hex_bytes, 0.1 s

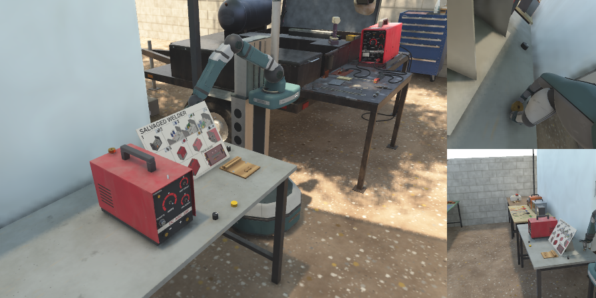R -244 801 1621, 0 100 0, -84 0 -55, 10, tips 15 27 124, 15 62 125, 6 43 73. Base. Camera 816, -1 46 89, 100 2 0

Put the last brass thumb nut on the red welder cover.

8008007CE800800800FFF8008008008008008007F78027F3800800800
